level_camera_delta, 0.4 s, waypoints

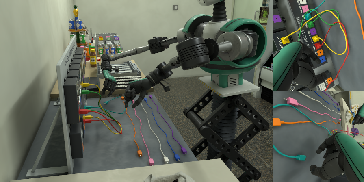R -185 511 1460, -37 86 -36, 70 1 -71, 19, tips 15 24 124, 15 71 126, 6 44 75, -10 40 66, -21 39 60. L -32 432 1073, -39 56 -73, 81 -16 -56, 14, tips 15 -26 124, 15 -67 125, 6 -44 74, -10 -40 66, -22 -39 59. Base. Camera 1336, 0 32 95, 100 1 0

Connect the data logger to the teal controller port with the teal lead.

R498519500503488495500t500500500i501500500m500500500r500500500l501500500 L519513433499465502501t500500500i499500500m500500500r500500500l501500500 B500500500
